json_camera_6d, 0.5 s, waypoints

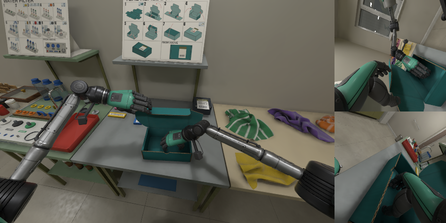R 28 191 623, -1 61 79, -100 -3 2, 58, tips 12 9 124, 19 81 124, 4 83 125, -13 84 121, -27 85 109. L -115 0 523, 49 34 80, -87 7 50, 76, tips 15 -2 124, 21 -93 125, 4 -92 125, -13 -93 122, -27 -93 108. Base. Head 4 38. Camera 560, 0 -77 -63
{"right": {"position": [0.028, 0.191, 0.623], "rotation": [-0.037, 0.790, -0.612, -0.999, -0.033, 0.017], "gripper": 0.058, "thumb": [0.012, 0.009, 0.124], "index": [0.019, 0.081, 0.124], "middle": [0.004, 0.083, 0.125], "ring": [-0.013, 0.084, 0.121], "little": [-0.027, 0.085, 0.109]}, "left": {"position": [-0.115, 0.000, 0.523], "rotation": [-0.113, 0.938, -0.327, -0.866, 0.068, 0.496], "gripper": 0.076, "thumb": [0.015, -0.002, 0.124], "index": [0.021, -0.093, 0.125], "middle": [0.004, -0.092, 0.125], "ring": [-0.013, -0.093, 0.122], "little": [-0.027, -0.093, 0.108]}, "base": [0.000, 0.000, 0.000], "head": [0.071, 0.656]}

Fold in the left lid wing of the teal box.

{"right": {"position": [0.030, 0.202, 0.631], "rotation": [-0.030, 0.784, -0.621, -1.000, -0.022, 0.022], "gripper": 0.056, "thumb": [0.015, 0.012, 0.125], "index": [0.021, 0.082, 0.126], "middle": [0.004, 0.083, 0.125], "ring": [-0.013, 0.084, 0.121], "little": [-0.027, 0.086, 0.109]}, "left": {"position": [-0.193, 0.010, 0.555], "rotation": [0.088, 0.847, -0.525, -0.858, 0.331, 0.391], "gripper": 0.076, "thumb": [0.015, -0.001, 0.124], "index": [0.022, -0.092, 0.125], "middle": [0.004, -0.092, 0.125], "ring": [-0.013, -0.093, 0.122], "little": [-0.028, -0.094, 0.108]}, "base": [0.000, 0.000, -0.001], "head": [0.071, 0.656]}
